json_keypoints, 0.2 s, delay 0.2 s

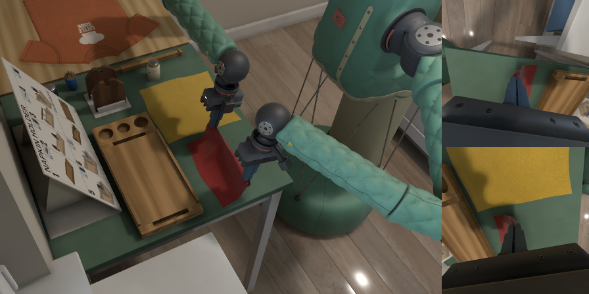R 663 79 75, 22 0 -98, -98 3 -22, 2. L 668 290 76, 22 -1 -98, 98 -2 22, 1. Base. Camera 1145 902 1129, -34 -54 -77, -88 46 6
{"right": {"points": [636.5, 79.3, 192.3, 673.3, 78.7, 77.5, 652.0, 79.3, 72.8]}, "left": {"points": [641.9, 291.1, 193.4, 678.4, 289.7, 78.6, 658.0, 290.2, 74.0]}, "base": [0.0, 0.0, 0.000]}

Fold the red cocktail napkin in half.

{"right": {"points": [580.8, 81.6, 143.4, 630.8, 80.3, 33.8, 611.3, 80.8, 26.9]}, "left": {"points": [584.9, 292.6, 144.1, 635.4, 291.1, 34.7, 615.3, 291.6, 27.5]}, "base": [0.1, -0.1, 0.000]}
